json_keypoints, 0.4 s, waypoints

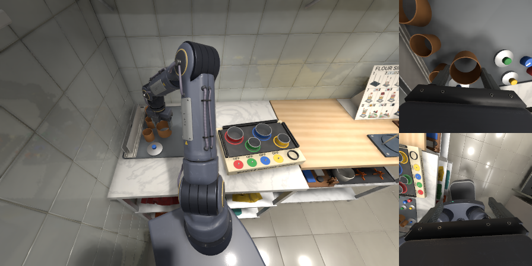R 369 -79 463, 0 0 -100, 0 -100 0, 110. L 27 640 85, 0 0 -100, 79 -61 0, 72. Base. Head 68 52. Camera -1 72 717, 23 57 -79, 93 -37 0
{"right": {"points": [368.9, -78.4, 583.4, 368.6, -13.6, 463.3, 368.6, -143.6, 463.6]}, "left": {"points": [27.1, 639.8, 204.5, 63.4, 611.6, 84.5, -9.4, 667.8, 84.5]}, "base": [0.0, 0.0, 0.000], "head": [1.186, 0.909]}

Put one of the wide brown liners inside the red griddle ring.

{"right": {"points": [368.7, -79.0, 583.5, 368.6, -14.0, 463.5, 368.6, -144.0, 463.5]}, "left": {"points": [80.2, 609.7, 273.5, 115.7, 582.3, 153.5, 44.8, 637.0, 153.4]}, "head": [1.184, 0.908]}
